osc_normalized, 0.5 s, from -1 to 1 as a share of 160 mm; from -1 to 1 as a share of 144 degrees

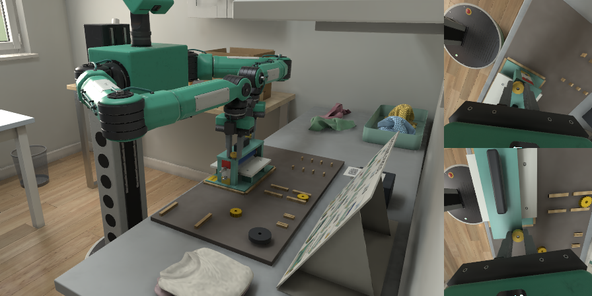R 505 -99 135, -1 1 -100, 100 9 0, 23. L 460 92 135, 0 1 -100, 95 33 0, 23. Base. Camera 998 -1008 546, -48 80 -36, 86 51 1

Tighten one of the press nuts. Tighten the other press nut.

[0.001, 0.000, 0.000, 0.002, 0.000, 0.287, 0.32, 0.001, -0.009, -0.002, 0.000, 0.000, 0.291, 0.34, 0.000, 0.000, 0.000]
